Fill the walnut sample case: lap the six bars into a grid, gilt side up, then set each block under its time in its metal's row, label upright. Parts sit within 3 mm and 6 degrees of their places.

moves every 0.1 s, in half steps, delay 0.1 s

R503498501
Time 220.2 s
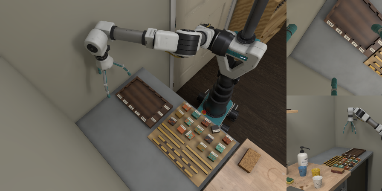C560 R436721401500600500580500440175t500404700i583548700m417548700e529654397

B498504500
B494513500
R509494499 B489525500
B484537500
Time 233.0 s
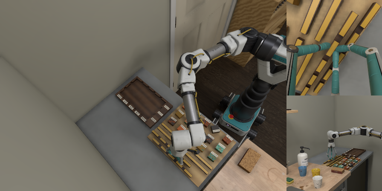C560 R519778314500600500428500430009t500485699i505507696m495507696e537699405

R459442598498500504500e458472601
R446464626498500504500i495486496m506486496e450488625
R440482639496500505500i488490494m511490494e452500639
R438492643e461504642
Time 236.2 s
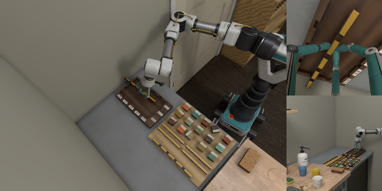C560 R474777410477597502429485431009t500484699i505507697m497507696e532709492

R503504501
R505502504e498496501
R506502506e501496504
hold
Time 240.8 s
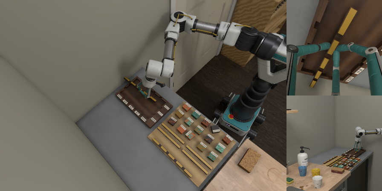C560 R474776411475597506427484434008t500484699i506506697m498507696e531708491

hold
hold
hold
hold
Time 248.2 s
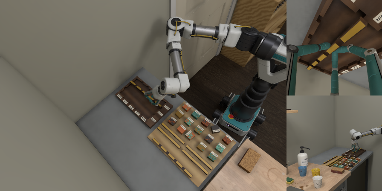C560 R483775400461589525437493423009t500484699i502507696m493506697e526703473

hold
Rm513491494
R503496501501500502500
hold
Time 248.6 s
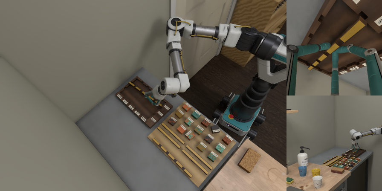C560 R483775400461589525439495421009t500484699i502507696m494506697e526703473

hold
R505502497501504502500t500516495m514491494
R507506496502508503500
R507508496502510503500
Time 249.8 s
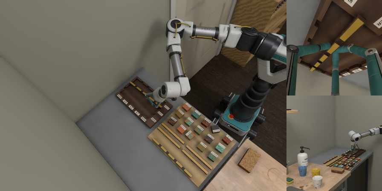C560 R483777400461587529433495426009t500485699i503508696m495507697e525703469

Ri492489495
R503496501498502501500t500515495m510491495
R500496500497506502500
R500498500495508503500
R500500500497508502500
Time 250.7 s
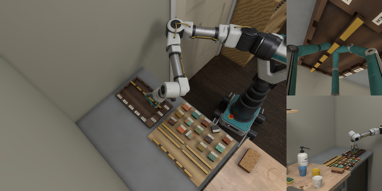C560 R483778400461587529430492429009t500485699i503508696m495507697e525703470

hold
R503498501501500502500t500516495i491489495m511490495
hold
hold
R504498502
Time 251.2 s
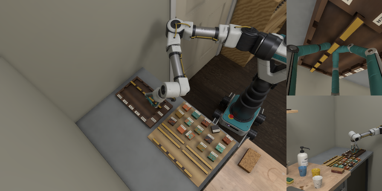C560 R483778400461587529430492429009t500485699i503508696m495507697e525703470

R505500504502498499500
R504504502506498494500t500515495i492490496m510491495
R502508499511498488500
R500512496515500483500
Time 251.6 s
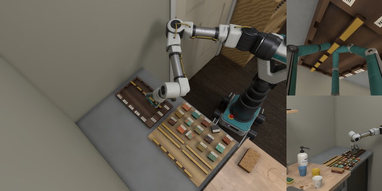C560 R483779401462587531431495428009t500485699i503508697m495507697e525703469

R500510496515500486500
R501506497511500491500
hold
hold
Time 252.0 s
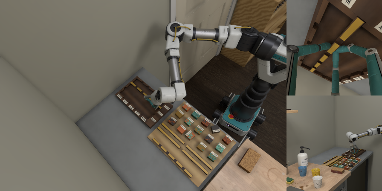C560 R483781401469587537431506428009t500485699i503508697m495507697e524703463

hold
Rt500511497i494492497m507493497
Rt500504499i498497499m502498499
Rt500499500i501500500m499500500
Rt500499500i501501500m499501500
Rt500498500i502501500m499501500
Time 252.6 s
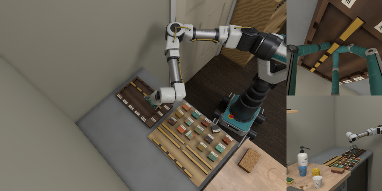C560 R483781401469587538431506428012t500483699i504509697m493508698e524703462

Rt500498500i503501501m499501500
Rt500497500i505502501m498501500
Rt500497500
Ri506502501
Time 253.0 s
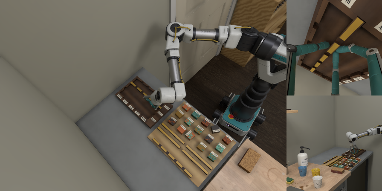C560 R483781401469587538431506428016t500480699i504509696m491509698e524703462

Rt500501500i506502501
R503494501t500502500i507502502
R503472501i507502502
R506448494499500498500
R515434461494500494500i504501501m498501500e501474480
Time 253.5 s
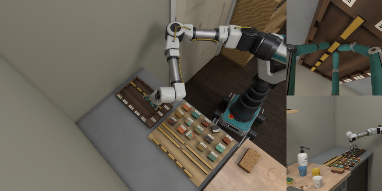C560 R483779401469587538431506428019t500481699i511511697m491510698e524703463

R526434423487502492500t500499500i503500501m495501501e499466451
R536450386485502488500i504499501m494500501
R541468368482502488500i504499501m495500501
R544486359481502486500m497500501
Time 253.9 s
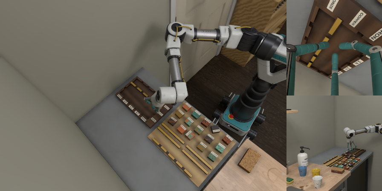C560 R487769387474591532430505428024t500480699i515511699m485510699e524697456

R546492358481502486500m498500501
R546494358480502484500e514492400
R546496358479502485500m499500500
R544496359480502487500i501500501
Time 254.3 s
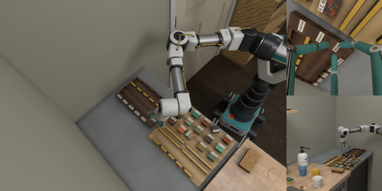C560 R495769362483596522430504429027t500480699i517510699m483510700e526696438

R544496359480502487500
R545496356481502486500
R544498359481502486500e540512393
R544504366481502486500e543516398
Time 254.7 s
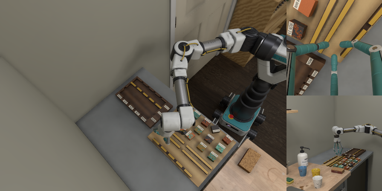C560 R502769337491599512429502430028t500480699i518511700m482510699e530696420

R540510378482502488500e546516406
R532520403483502489500e537526428
R522526431488500493500
R514520462491500497500
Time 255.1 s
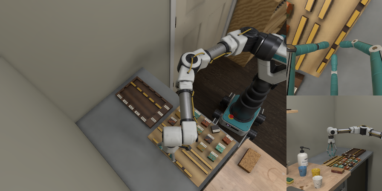C560 R508771316499600503428501430028t500480699i518511700m482510699e537698404

hold
hold
hold
R503516501500500500500t500498500i501500499m499500500
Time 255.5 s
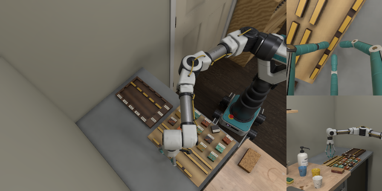C560 R509774313500600500428500430028t500480699i518511700m482510699e538701401

R502532499
R502538499i501500500
R503532501
R503520501
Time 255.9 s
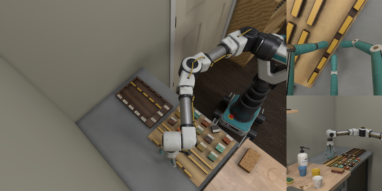C560 R509779312500600500428500430030t500478699i519511699m482510700e538703401

R504514502
hold
R504502502500502500500
hold
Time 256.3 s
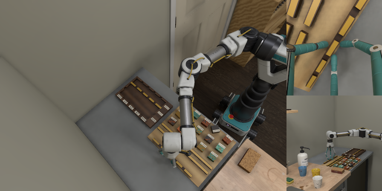C560 R509782312500600500428500430030t500478699i519511700m482510700e538705401

hold
R504498500
hold
Rt500504500i495498500m505498500
hold
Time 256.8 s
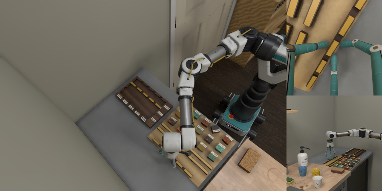C560 R509782312500600500428500431030t500478699i519511700m482510700e538705401

Rt500504500i495497500m504498500
Rt500504500i496498500m503498500
Rt500501500i498499499m501499499
Rt500506498i491494497m509495497
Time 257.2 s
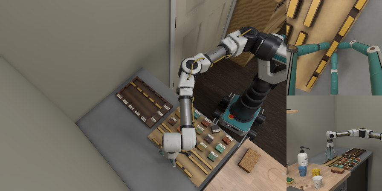C560 R509782312500600500428500431020t500483700i513508700m487508700e538705401

Rt500512495i485490493m516490493
Rt500516494i483488492m518488492
R504482502
R504456502t500517495i488489495m511489495
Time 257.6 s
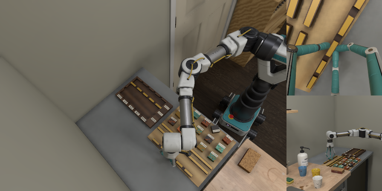C560 R509782312500600500428500431009t500484698i505506697m496506696e538705401

R492434524e493468519
R472428563498500504500t500516495e468462561
R449442605496500505500e447472606
R434464633496500505500i489488494m510488494e441486634
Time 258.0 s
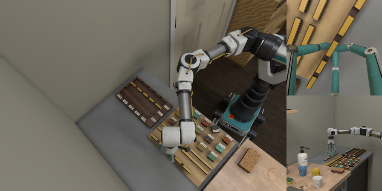C560 R506772318499600499428499431008t500484699i505506697m496506697e536700405

R427484645496498505500e447498642
R427492648496498505500e457504643
R428496649496500505500e467506640
R428496649496500505500
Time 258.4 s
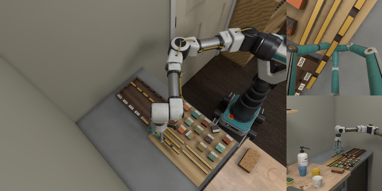C560 R493769342495600496428494430008t500484699i505506697m496506697e527698430

R428496649498500504500i490487494m510487494
R428498649498500504500
R427496648497500507500
R428496649497500507500e508518619
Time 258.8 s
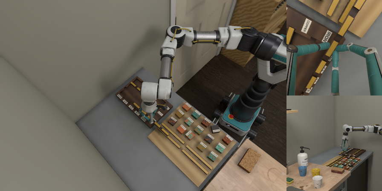C560 R480769367493600494428491431008t500483699i505506697m496506697e524701453

R430500646497500507500i491487494m509487494e513516608
R433504636498500504500
R444514615498500504500
R458524587t500517494i491487494m508486495
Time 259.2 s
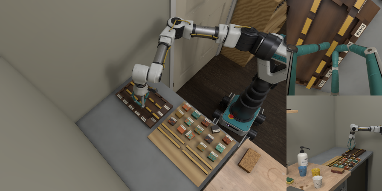C560 R468770391490599492429487431008t500483699i505505697m496506697e526704473

R475526554
Ri487490494m513490494
R498504508501500502500
hold
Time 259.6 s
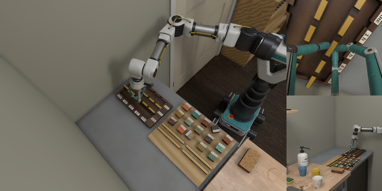C560 R463774400489599491429486431008t500483699i505506697m496506697e528706481

hold
R503504501
R504510499498502501500
R504514499
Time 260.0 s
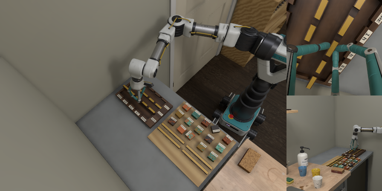C560 R463775401488599491429486431008t500483698i505506697m496506697e528706481

R504512499
R506508498
R507504496
R505502497
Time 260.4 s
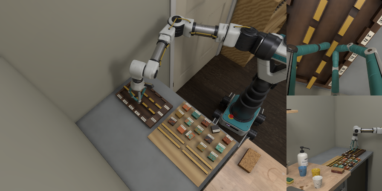C560 R463777400488599491429485432008t500483698i505506697m496506697e528707481

R504502500
R506502501
R508500505
hold
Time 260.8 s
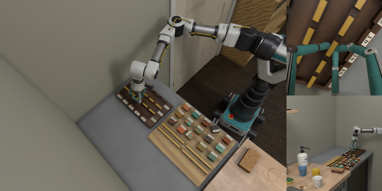C560 R463778400488599491429485432008t500484698i504506697m496506697e528708481

hold
hold
R500502500508500490500
R498508497514500481500
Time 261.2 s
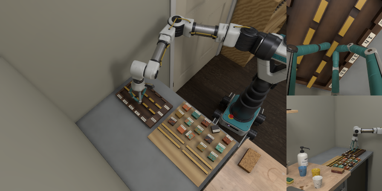C560 R464778400488599491429485432008t500484698i504507697m496507697e528708482

R496512493517500479500
R497512495515500483500
R501506497510500489500
hold
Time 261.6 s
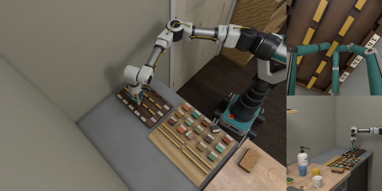C560 R463780400499600500428499431008t500484698i505507697m496507697e525706472

hold
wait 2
Rt500508498i493494497m506494497
Rt500501500i500500501m500500501
Rt500499500i501500500m499500500
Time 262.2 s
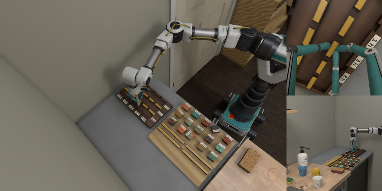C560 R463781400501600501428501431009t500484698i505507697m496507697e525706469

Rt500499500i501500500m499500500
Rt500498499i502500499m498500499
Rt500498500i502501500m498501500
Rt500496500i504502500m497502500
Rt500498500i503501500
Rt500499500i501501500m499501500
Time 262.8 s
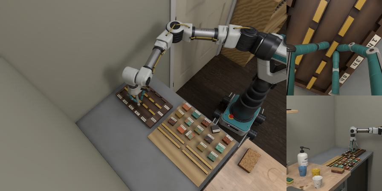C560 R463781400501600501428501431017t500480698i508509698m492509697e525706469

Ri502501500m497501500
R503482501t500501501i506501501m494501501
R503460501m494501501
R515440483i505501501m495500501e499476484
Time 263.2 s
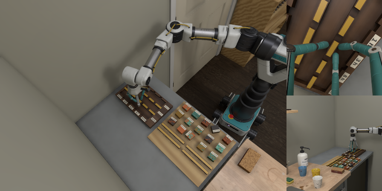C560 R463780400501600501428501431023t500479699i513510698m487511698e525706469

R539434453i503500501m496500501
R563444421t500499500i503500501
R580464398
R586482387
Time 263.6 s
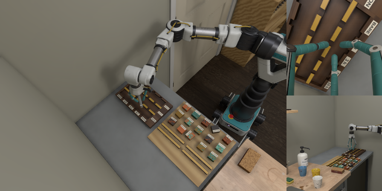C560 R470770392501600501428501431029t500479699i518511699m482511699e525702466

R589492383m499500500e496488431
R590496382498500501500e499484432
R590496382
R591496384
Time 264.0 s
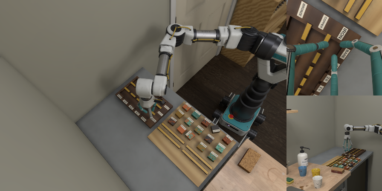C560 R484769372500600501428501431030t500479699i518511699m482511699e524700456

R591498384
R586502387
R582506392498498501500e512498411
R570514409e513500427
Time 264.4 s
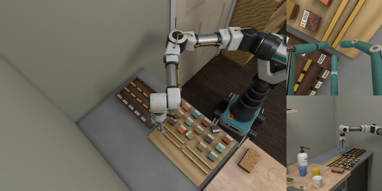C560 R498769351500600501428500431030t500479699i518511699m482511699e525698442

R556524432e510508441
R537524457e507510462
R520516480
hold
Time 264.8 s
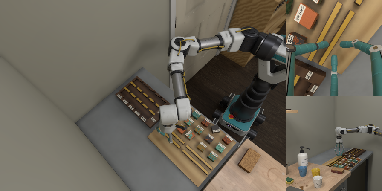C560 R507773340500600501428500430030t500479699i518511700m482511699e526699431

hold
hold
hold
R501516502
R501532502
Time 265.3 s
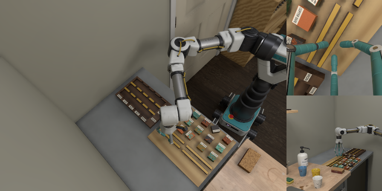C560 R507774340500600500428500430030t500479699i518511700m482511699e527699430

R503538501
R503532501
R504520500
R504514502
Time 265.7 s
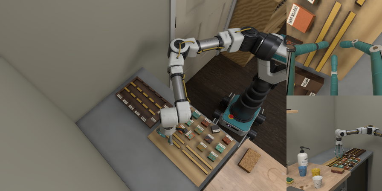C560 R507780340500600500428500430030t500479699i518511700m482511699e526702430

hold
hold
R503498501
hold
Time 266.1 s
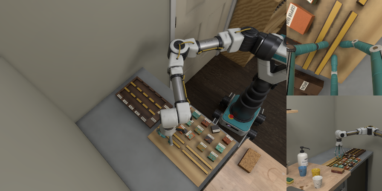C560 R507782340500600500428500430030t500479699i518511700m482511699e526703430

hold
Rt500504500i496497500m504498500
hold
Rt500504500i496497500m504498500
Rt500504500i496498500m504498500
Rt500503499i495497498m503498499
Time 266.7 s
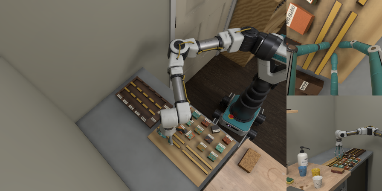C560 R507782340500600500428500430022t500482699i515509700m485509699e526703430

Rt500508497i488493495m510493496
Rt500514494i483489492m517489492
Rt500516494i486489494m516489493
R503486501t500516495i487489495m512489495
